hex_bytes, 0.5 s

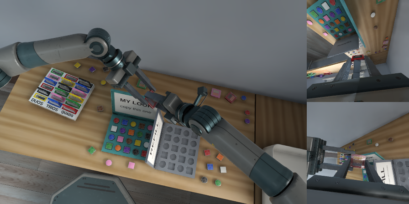R 53 710 294, -50 69 52, 63 70 -34, 55. L 33 698 309, 62 71 -33, 47 1 88, 51. Camera 978, 7 93 37, 100 -7 0

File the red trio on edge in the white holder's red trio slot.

80380480780380D7F37C07FC8017F88088097FAA34
